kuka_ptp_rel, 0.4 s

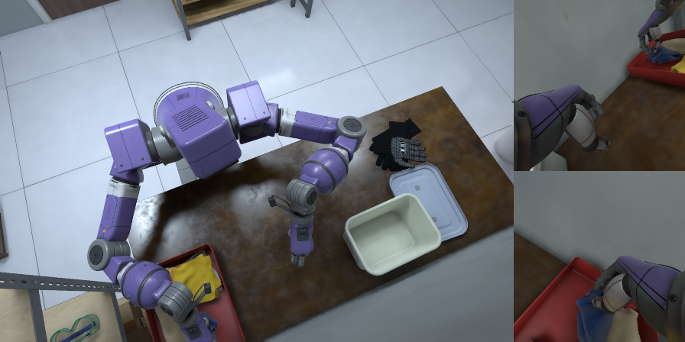R joints 104 36 -53 94 47 -83 43, 654 -142 79, 2 6 -100, 100 5 2, 7, tips 16 39 123, 24 60 125, 6 61 124, -11 43 55. L joints 119 65 -66 127 67 -76 48, 519 185 143, 10 -3 -99, -96 25 -11, 44, tips 15 -17 124, 24 -76 125, 7 -76 125, -10 -40 66. Torso joints 263. Base. Camera 611 31 1200, -33 11 -94, 33 94 0

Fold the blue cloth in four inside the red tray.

R: PTP_REL {A1 0.73, A2 1.44, A3 1.14, A4 0.20, A5 1.60, A6 -0.70, A7 -1.43}
R: GRIP(0.0)
L: GRIP(44.1)
